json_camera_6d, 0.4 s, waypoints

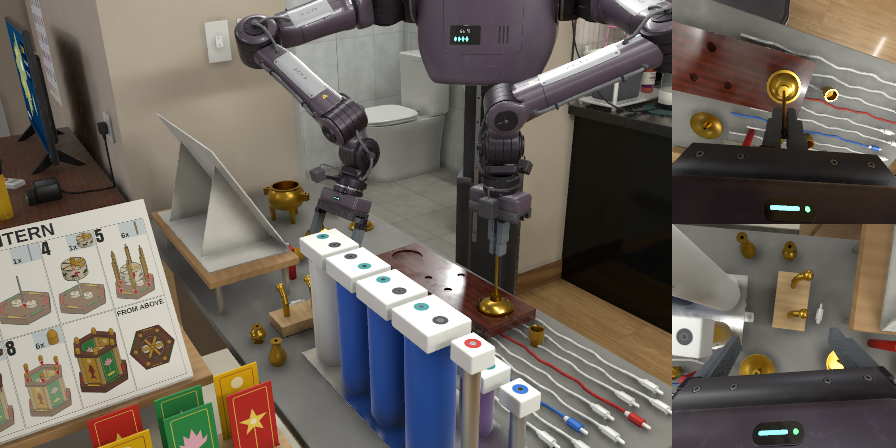R -10 52 1357, -28 95 11, -64 -27 72, 110. L 317 47 1276, 6 92 40, 65 27 -72, 6. Base. Camera 733, -5 -92 -39
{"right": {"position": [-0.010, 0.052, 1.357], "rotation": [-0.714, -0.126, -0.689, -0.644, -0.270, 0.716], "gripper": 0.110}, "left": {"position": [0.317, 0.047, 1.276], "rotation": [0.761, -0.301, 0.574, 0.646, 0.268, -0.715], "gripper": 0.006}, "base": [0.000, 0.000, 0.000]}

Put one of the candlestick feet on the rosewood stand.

{"right": {"position": [-0.010, 0.052, 1.357], "rotation": [-0.714, -0.126, -0.689, -0.644, -0.270, 0.716], "gripper": 0.110}, "left": {"position": [0.317, 0.051, 1.277], "rotation": [0.761, -0.302, 0.574, 0.645, 0.268, -0.716], "gripper": 0.000}, "base": [0.000, 0.000, 0.000]}
